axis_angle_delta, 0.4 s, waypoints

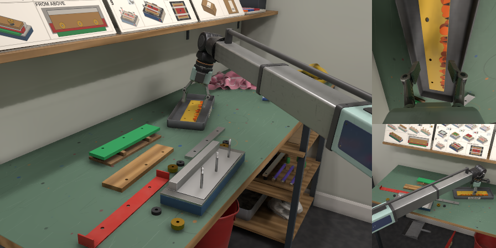R 874 -590 47, 20 8 -98, -91 -35 -22, 65. Base. Camera 235 565 469, 47 -81 -36, -86 -51 3

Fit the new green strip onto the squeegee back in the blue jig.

position: 0.0 3.9 3.2; rotation: 0.35 -0.82 -0.45 4.8
base: 0.0 0.0 0.0
